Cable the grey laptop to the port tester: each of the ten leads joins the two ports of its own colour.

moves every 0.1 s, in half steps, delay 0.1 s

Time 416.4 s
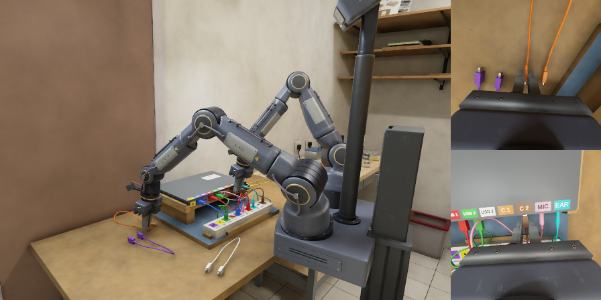C512 R517611553483597518569499573012e576494555 L429634504484599506535500594008e491524476

R486498515 L537492478500444500500
R486498515 L533496476500442500500
R484498518 L532498478500442500500
L532500478500440500500
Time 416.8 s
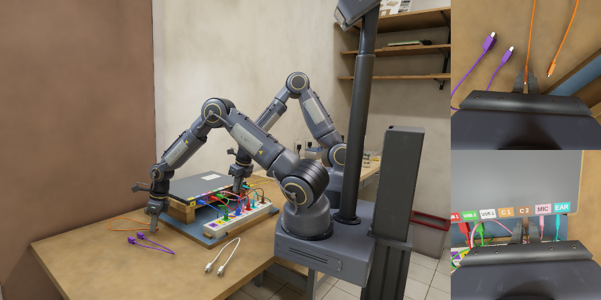C512 R516611554484597517569499573012e575495556 L437632499483598500497500600008e498518481

L532500478499440499500e530494539
L532500478499440499500
L532502481500442500500
L535506492500442500500
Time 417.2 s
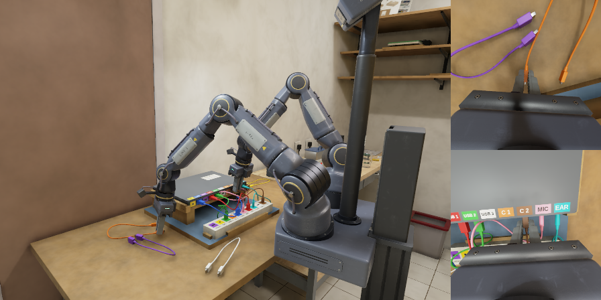C512 R516611554484597517568499573012e575495556 L443632494485599492453500588008e504516488

L534510505499448499500
L524510512499464499500
L515508514500480500510
L506504508500492500507
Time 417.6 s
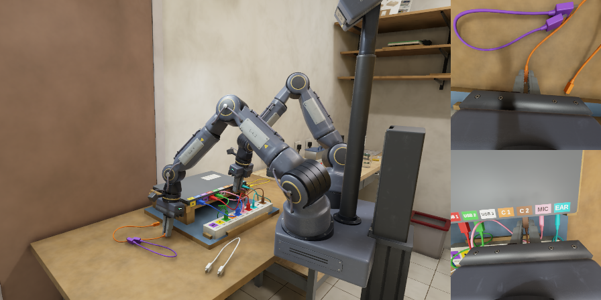C512 R516610554484597517569499573012e575495556 L450634493489598487424500565008e508518495

L503502506500498500500
hold
hold
hold
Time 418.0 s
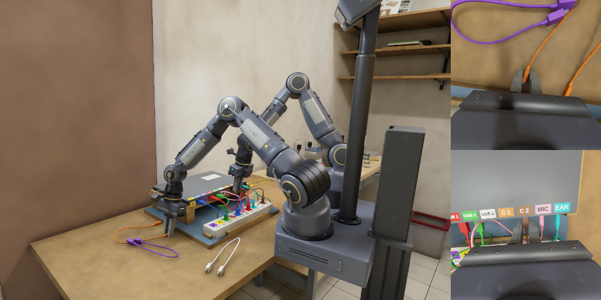C512 R516610554484597517569499573012e575495556 L451634494489598486422500562015e509518496

hold
hold
L499500501503500497500
L500502500519500485500
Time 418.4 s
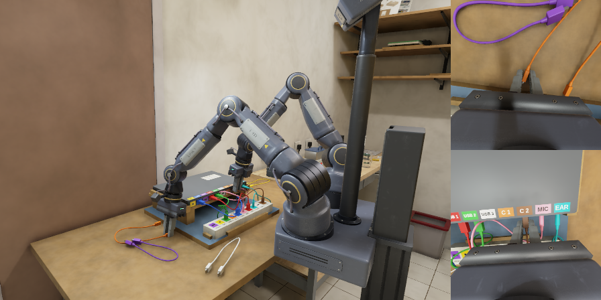C512 R516610554484597517569499573012e575495556 L451634494489598486422500562015e509518496

L500502500537500472500
L499498499544500465500
L499494501545500463500
L499494501547500464500
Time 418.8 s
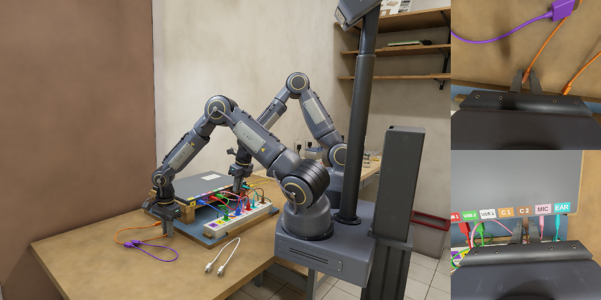C512 R516610554484597517569499573012e575495556 L451635494511599513422501562015e494519474

L499494501547500464500
L499494501548500463500
L500496503547500464500
L500498500547500464500
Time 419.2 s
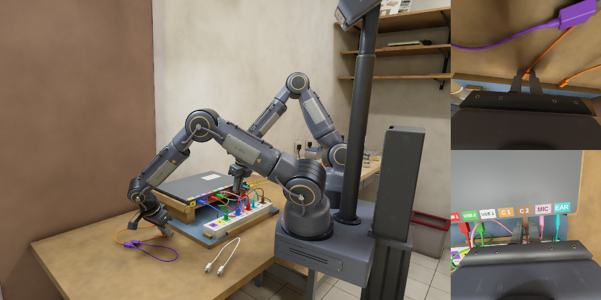C512 R516610554484597517569499573012e575495556 L451633494536581545422500562015e482532456

L501498501543500466500
L501500501528500479500
L501500501510498493485
hold
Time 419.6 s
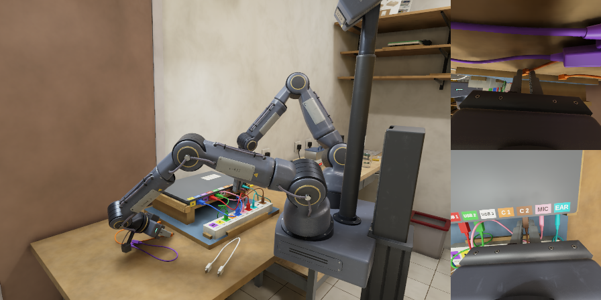C512 R516610554484597517569498573012e576495556 L451633494550559563422500562015e478545449

hold
hold
hold
hold
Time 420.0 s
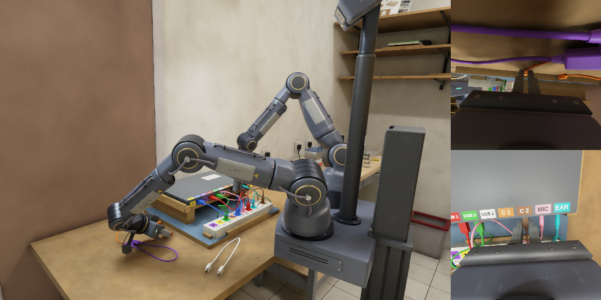C512 R516610554484597517569499573012e575495556 L451633494550558564421500562008e478545449

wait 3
R493500510502500504500 L500466503500504503500
R500500503501500501510 L502428504502510507500
R501500501500500500509 L503402506508530521500
L506396503514550532500
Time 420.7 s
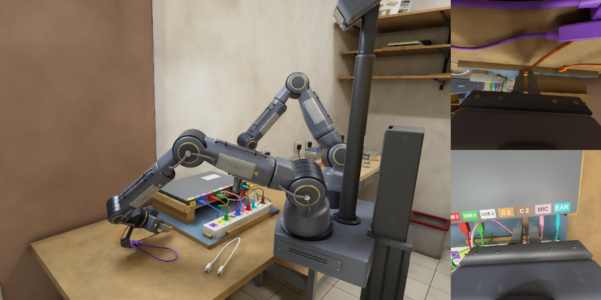C512 R516610554485597517569498573012e576495556 L450625494551560562424497564008e479539449

L504390501517560540500
R504496498501500501500 L506398500518562542500
L503400500518564542500
R503494500 L501404501517562540500
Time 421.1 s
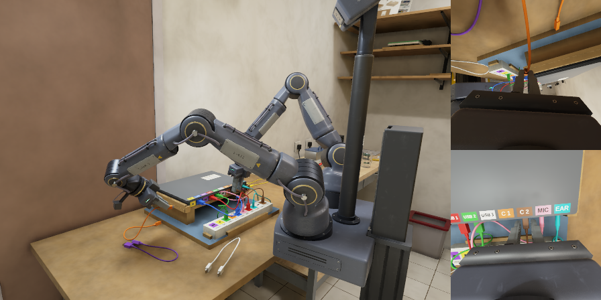C512 R516611554485597517569498573021e576494556 L451603495556568548461471587008e485525451

R503474500 L499402504517564543500
R501448501500500500515 L499402504518564545500
R496430510500498500500 L500402503518562542500
R489422523500496500500 L497400503518564545500
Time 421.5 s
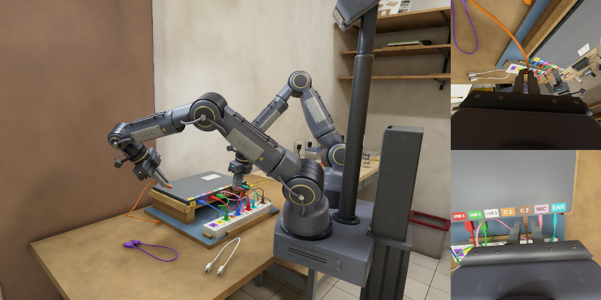C512 R516605554484597517569498573021e580492556 L450582495551580532516455588008e492514452

R474436542500492503500 L497404506517562543500
R461454559500490503500 L497404509517562543500
R453468571500488503500 L499404513516564542500
R453476571502486504500 L503408517514566541500
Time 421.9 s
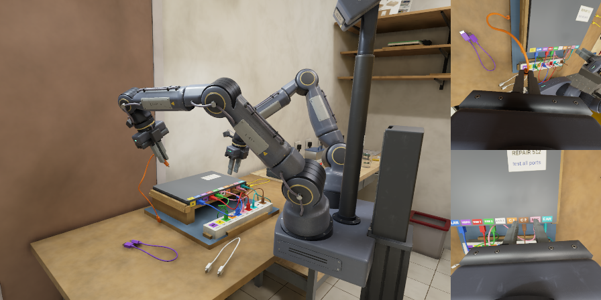C512 R510591562482597516565499576036e586491561 L449561496535591523568459560008e501504451

R462482558502488504500 L509412522511566541500
R474488542501492501500 L515412531510566542500
R489494520501496501500 L521422539507566539500
R497498506 L526426546504566539500
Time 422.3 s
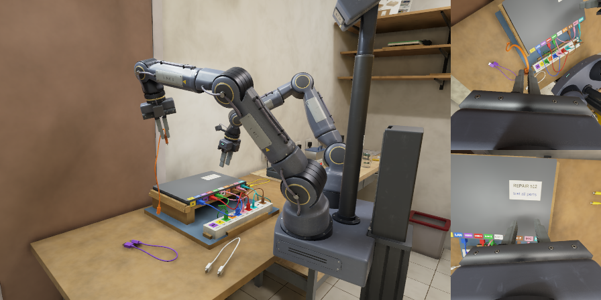C512 R502587575480597515558500582036e584495566 L450541501515597519597482514008e508497451

L529428551501568542500
L532430557499568542500
L532436560497566541500
L527440561497566541500
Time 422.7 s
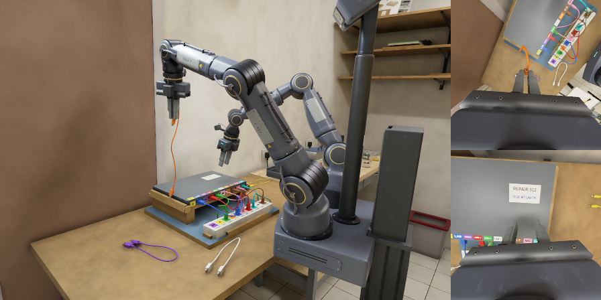C512 R501587576479597515557500582036e584495566 L456525512494598517592512464008e516492453

L523446563493566543500
L518454563492564544500
L511462565490562546500
L506468566487562546500
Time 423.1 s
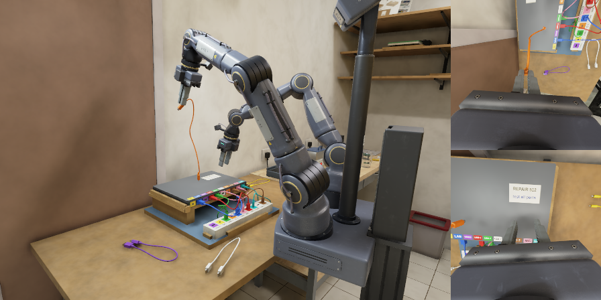C512 R501587576479597515557500582036e584495566 L461514526472594522556534424008e521490456

L502476568486560547500
L497482568483560550500
L495488564483556550500
L495492564483552547500
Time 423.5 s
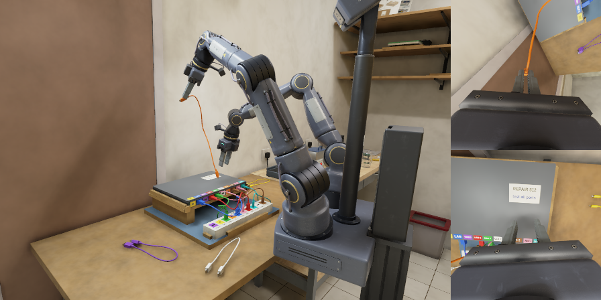C512 R501587576479597515557500582036e584495566 L461508541452583529502535406008e523489460

L493492560484546543500
L493494554487542537500
L496494545488536533500
L497496535491532530500
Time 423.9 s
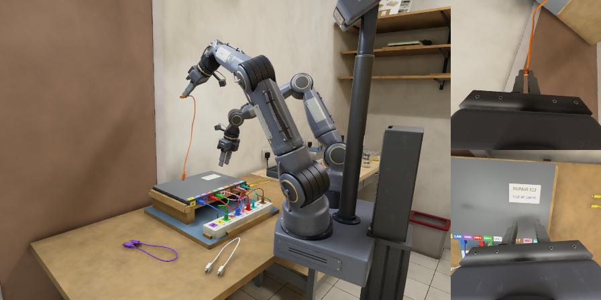C512 R501587576479597515557500582036e584495566 L459507555440569541459517410008e523489462

L499494527494524521500
L501496520496518516500
L500498514498512511500
L499498507497506506500
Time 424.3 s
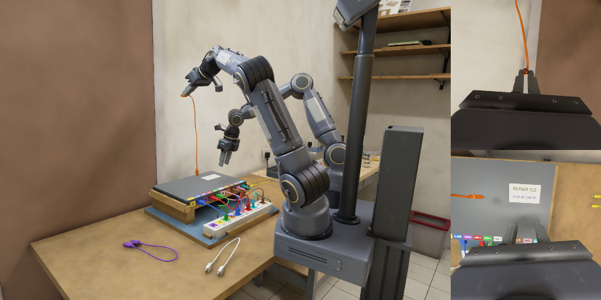C512 R501587576479597515557500582036e584495566 L458506562437560549440503420008e523490462

hold
L501498499499502501500
hold
hold
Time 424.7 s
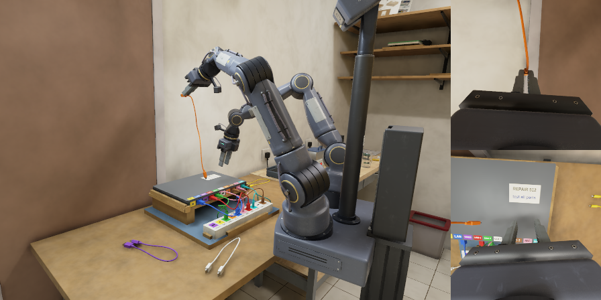C512 R501587576479597515557500582036e584495566 L458506563437559550438500422008e522490462

hold
hold
hold
hold
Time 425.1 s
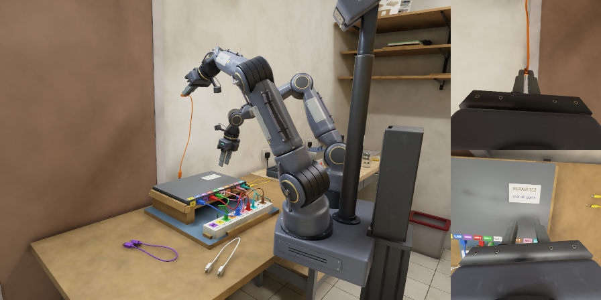C512 R501587576479597515557500582036e584495566 L458506563437559550437500422008e522490462

hold
hold
hold
hold
